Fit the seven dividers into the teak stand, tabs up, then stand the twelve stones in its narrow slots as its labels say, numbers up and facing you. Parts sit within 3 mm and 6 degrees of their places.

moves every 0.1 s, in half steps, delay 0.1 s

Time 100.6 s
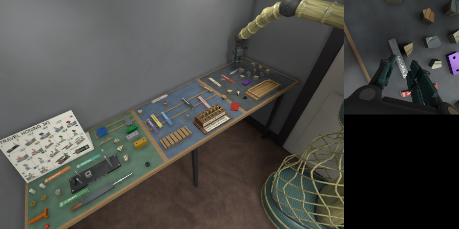C545 R629718616506600501505500400038e660584528

R488512498499440504500
R490510498499448504500
R492508499500460502500
R496506497500472502500
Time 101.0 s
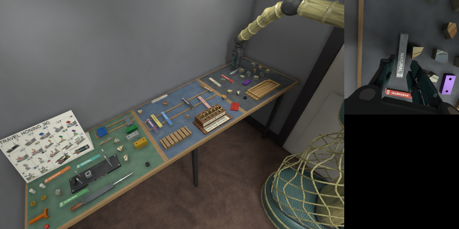C545 R627721615503600502548500412038e665584532

R496502497500484502500
hold
hold
hold
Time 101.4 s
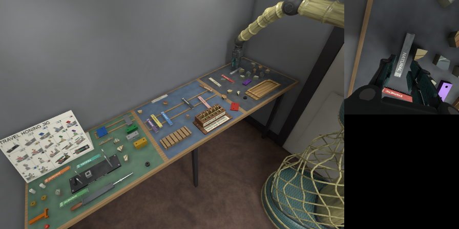C545 R626722615501600502560501420038e666585533

hold
hold
R502500500
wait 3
R490510490500500500495
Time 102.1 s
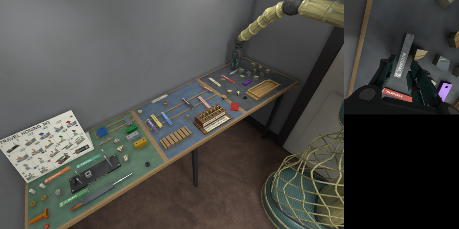C545 R626722616501600502560501420038e667585533

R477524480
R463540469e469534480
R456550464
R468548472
